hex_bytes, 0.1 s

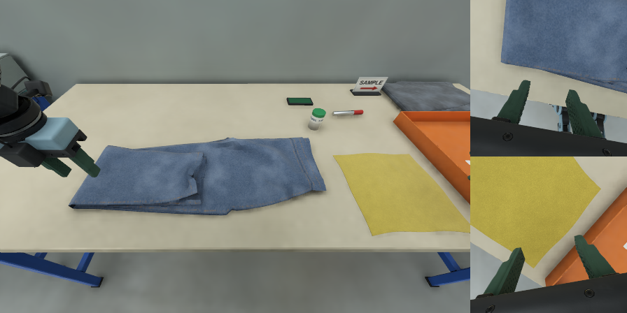R 538 312 258, 1 98 17, 59 -14 79, 70. L -318 295 228, 0 100 9, 100 0 0, 50. Base. Head 0 48. Camera 458, 0 74 67, 100 0 0

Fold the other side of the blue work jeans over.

8008008008008008005D38008008008008008008A87E08D07FD800800
